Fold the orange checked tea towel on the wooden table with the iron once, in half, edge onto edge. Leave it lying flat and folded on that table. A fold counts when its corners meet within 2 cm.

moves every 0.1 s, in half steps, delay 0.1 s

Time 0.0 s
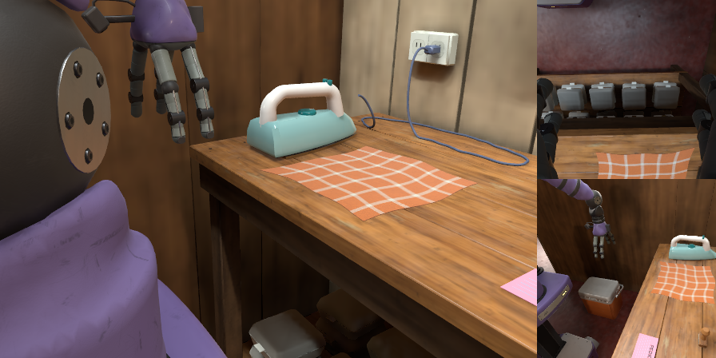C521 R468537406500600500446500584126t518426647i518574647m482574647r482426647e471425339

hold
R506502505500490500500t500506500i500494500m500494500r500506500
R513506511500474502500t500512500i500489500m500489500r500511500
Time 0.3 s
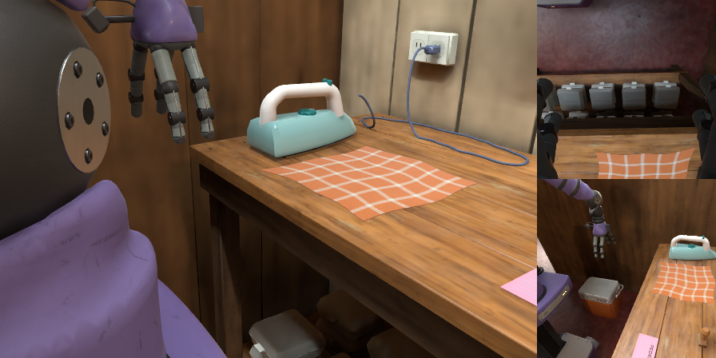C521 R468537407500600500445500583126t518426647i518573647m482573647r482427647e471425339

R522510516502464504500t500511500i500489500m500489500r500511500
R528512521502462504500t500509499i500489499m500489499r500511499
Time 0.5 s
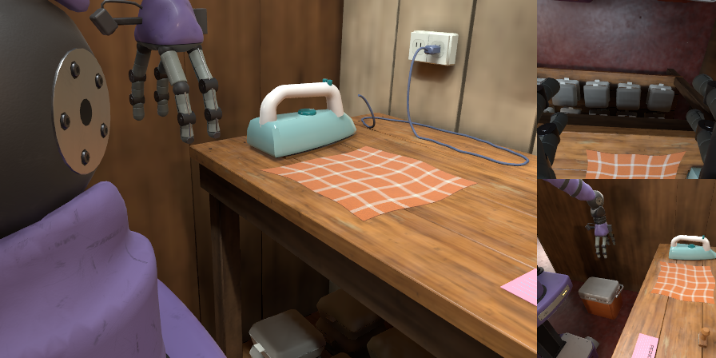C521 R470538408499600500435499576114t518435647i518565647m482565647r482435647e472426340

R534514526500464502500t500506500i500489500m500489500r500511500
R539516532500464502500t500505500i500489500m500489500r500511500
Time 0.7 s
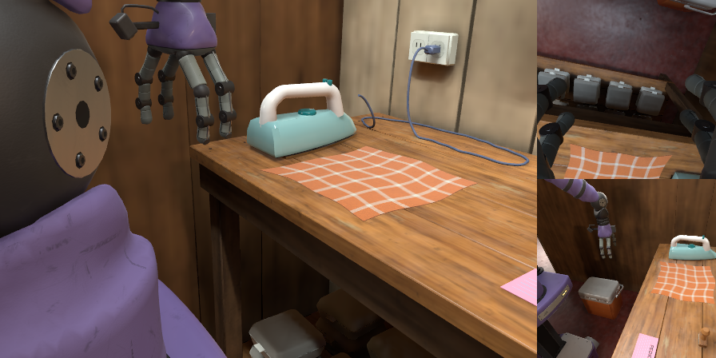C521 R473539411498600500425498566103t518440647i518559647m482559647r482441647e474427342

R547520535502462504500t500506500i500488500m500488500r500512500
R556524540502462504500t500507500i500489500m500489500r500511500
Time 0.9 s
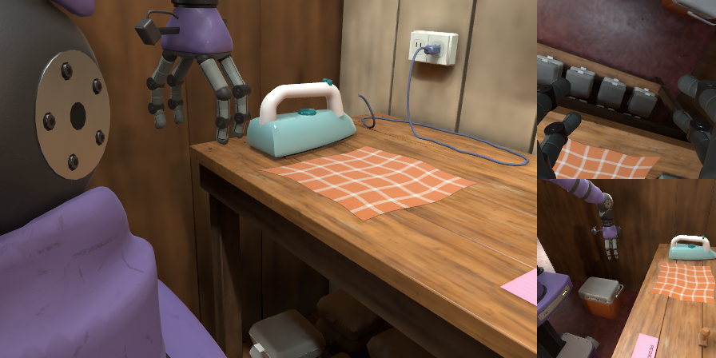C521 R478541414497600500416497555093t518443647i518552647m482552647r482448647e477429346

R561528549502462502500t500508500i500489500m500489500r500511500
R567530553502462502500t500508500i500488500m500488500r500512500
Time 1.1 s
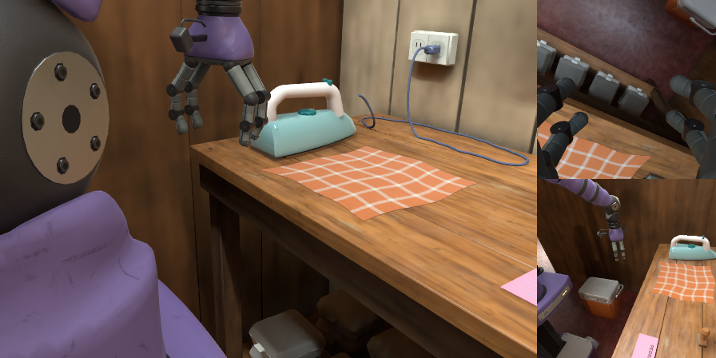C521 R484544419495600499409496542082t518448647i518545647m482545647r482455647e482432350

R571530556502464504500t500508500i500488500m500488500r500512500
R574532558502464504500t500509500i500495500m500495500r500505500
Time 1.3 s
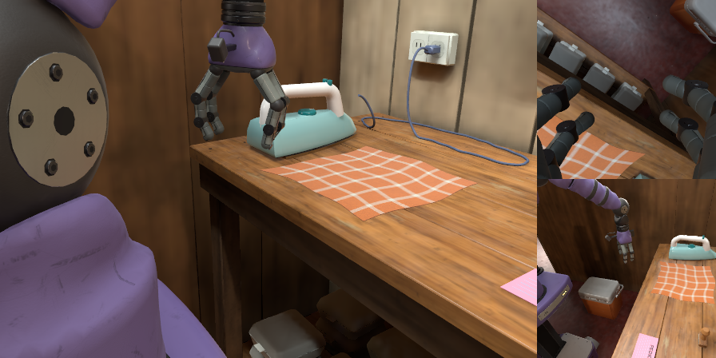C521 R492547425494600499404495529070t518453647i518539647m482539647r482462647e488437355

R574534560502462502500t500509500i500495500m500495500r500505500
R572532558502462502500t500511500
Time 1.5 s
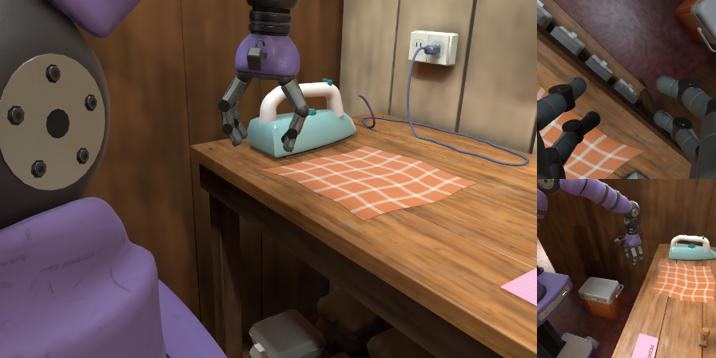C521 R500551432493600498401493515060t518458647i518535647m482535647r482466647e494444361

R567530553502462502500t500503500i500492499m500492499r500508499
R563528549502464502500t500510498i500481496m500481496r500519496
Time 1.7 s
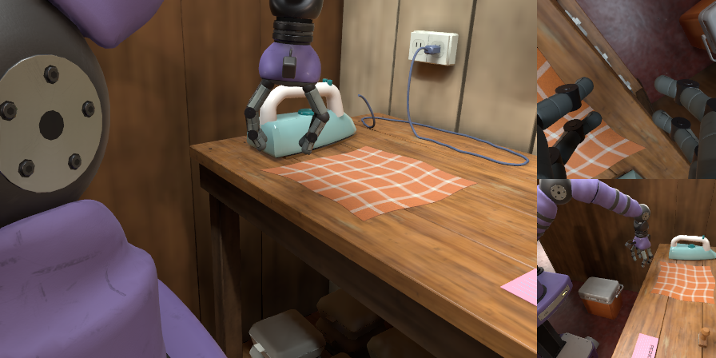C521 R508554438492600497400492500052t518465647i518532647m482532647r482468647e500451366

R556524544502464502500t500501500i500499500m500499500r500501500
R548522537502462502500t500502500i500506501m500506501r500494501
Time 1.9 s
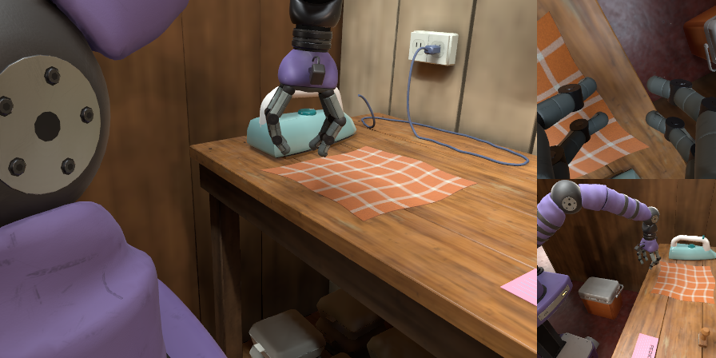C521 R515557443491600496401491487038t518468646i518522645m482522645r482478645e505459370

R539518532502462502500
R532514525502462502500
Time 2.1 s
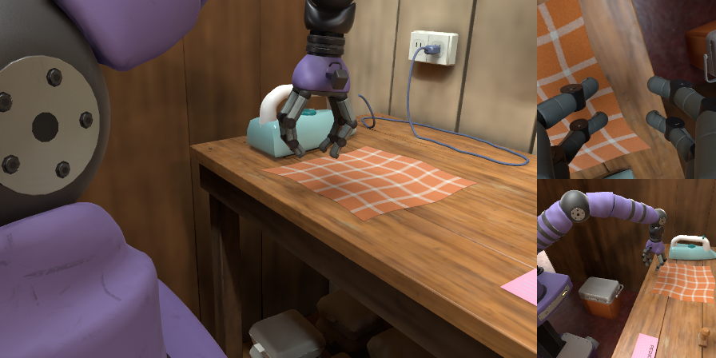C521 R520560447491599495405490472045t518468646i518529646m482529646r482471646e508467373

R526512523502464502500
R524510519502464502500
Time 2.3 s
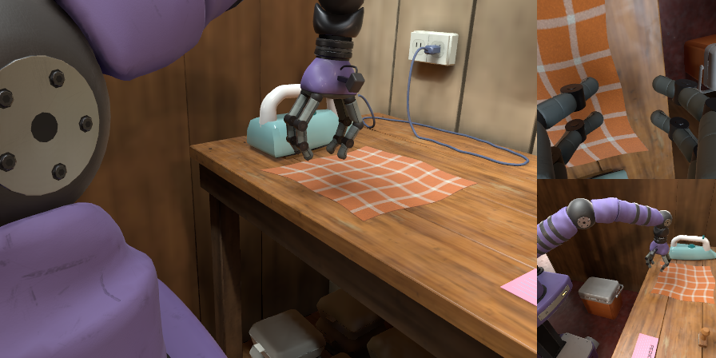C521 R523561450490599495410489459048t518468646i518532647m482532647r482468647e510473375

R515506512500472502500
R506502505
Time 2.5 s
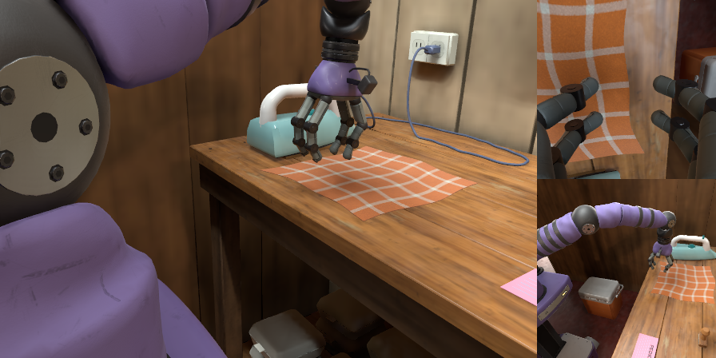C521 R525562452490599494416488447048t518468646i518532647m482532647r482468647e510479377

hold
hold
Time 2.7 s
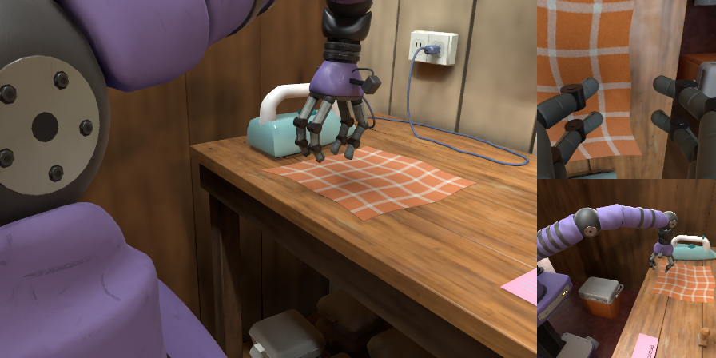C521 R526562452490599493417488445048t518468646i518532647m482532647r482468647e510481378

hold
R500512498
R503526494500498500500
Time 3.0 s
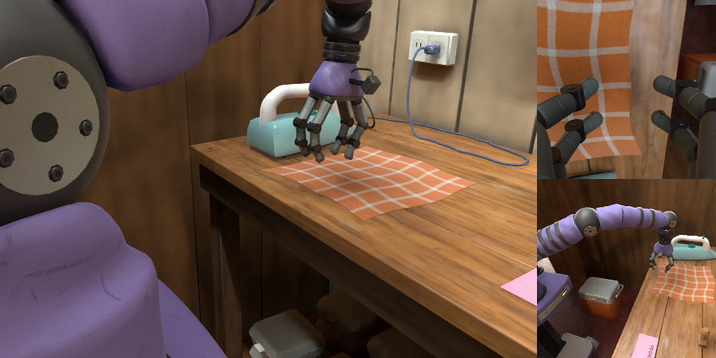C521 R526562452490599493417488445048t518468646i518532647m482532647r482468647e510481378

R505538492
R503542494
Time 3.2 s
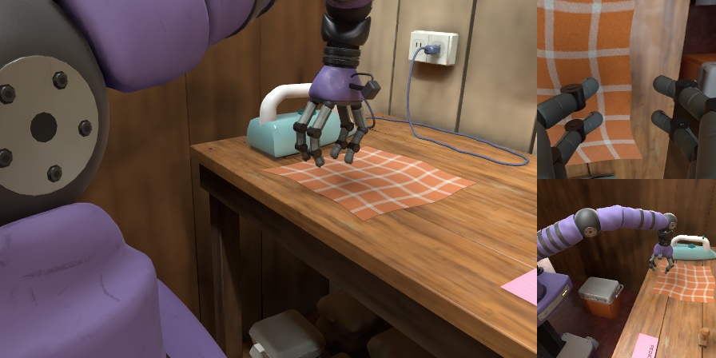C521 R526565451490599493418488445048t518468646i518532647m482532647r482468647e511482378

R502542496
R502536496502498500500
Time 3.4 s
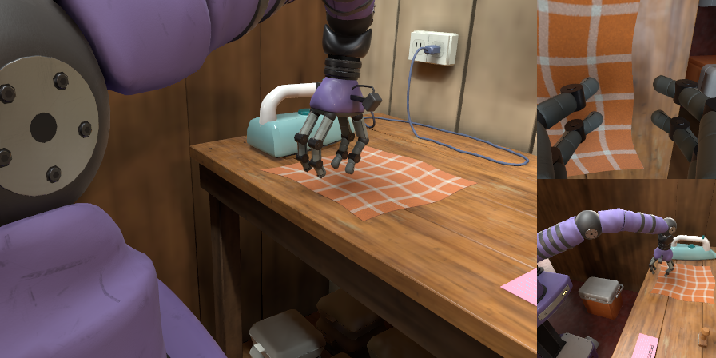C521 R526570451490599493418488444048t518468646i518532647m482532647r482468647e512484378

R502528496
R500520498500500500500
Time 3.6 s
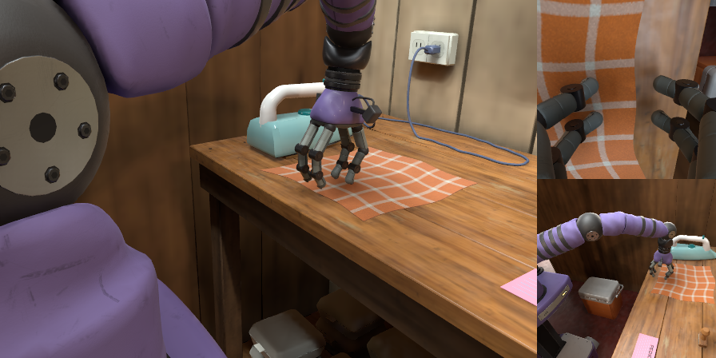C521 R527574450490599493418488444048t518468646i518532647m482532647r482468647e512486379

R500516500
R500512500
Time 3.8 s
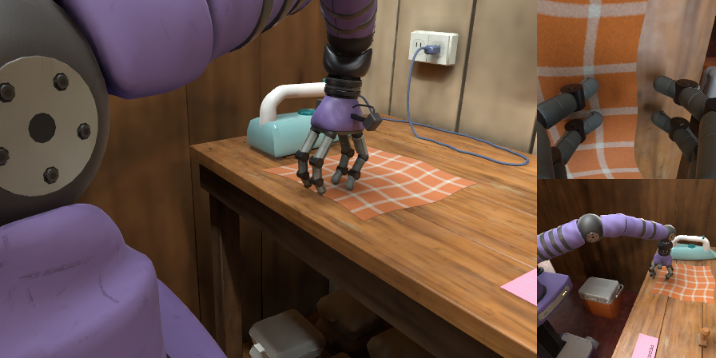C521 R527577450490599493418488444048t518468646i518532647m482532647r482468647e513487379

hold
hold
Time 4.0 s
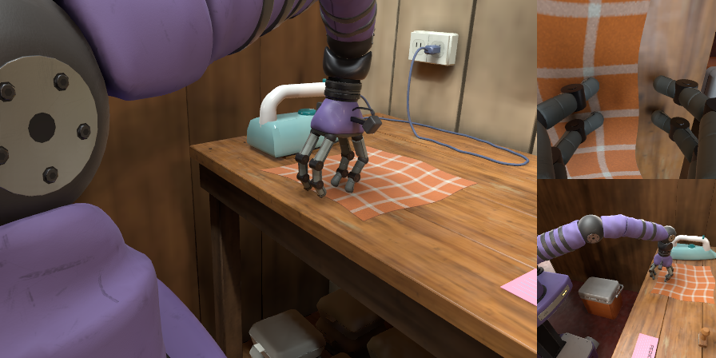C521 R527577450490599493418488444047t518469646i518532647m482532647r482469646e513487379

R489506491
R478504484500502502500
